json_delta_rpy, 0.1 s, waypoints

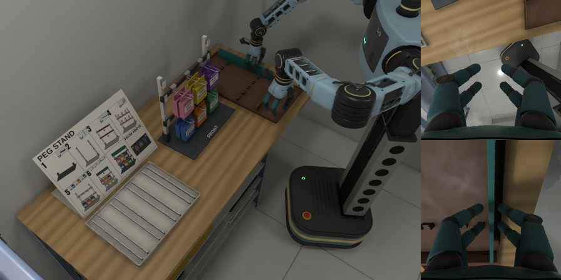R 488 -396 833, 0 -1 -100, -51 -86 1, 23, tips 19 -20 131, 19 19 131, -19 20 131, -19 -20 131. L 422 144 1079, 3 -2 -100, -71 -71 -1, 33, tips 19 25 131, 19 -25 131, -19 -25 131, -19 25 132. Base. Camera 579 1081 2015, 6 -63 -77, -100 -9 0

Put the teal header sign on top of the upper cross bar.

{"right": {"position": {"x": 0.1, "y": 0.0, "z": 0.1}, "rotation": {"roll": 0.5, "pitch": 0.0, "yaw": 0.0}, "grip": 0.08, "thumb": {"thumb_x": 0.0, "thumb_y": 8.9, "thumb_z": 0.0}, "index": {"index_x": 0.0, "index_y": -6.8, "index_z": 0.0}, "middle": {"middle_x": 0.0, "middle_y": -8.5, "middle_z": 0.0}, "ring": {"ring_x": 0.0, "ring_y": 7.8, "ring_z": 0.0}}, "left": {"position": {"x": -0.4, "y": -0.6, "z": 0.2}, "rotation": {"roll": 0.3, "pitch": -0.4, "yaw": 0.6}, "thumb": {"thumb_x": 0.0, "thumb_y": 0.3, "thumb_z": 0.0}, "index": {"index_x": 0.0, "index_y": -0.3, "index_z": 0.0}, "middle": {"middle_x": 0.0, "middle_y": -0.8, "middle_z": 0.9}, "ring": {"ring_x": 0.0, "ring_y": 0.0, "ring_z": -0.1}}, "base": {"forward": 0.0, "left": -0.5, "turn_left": 0.0}}
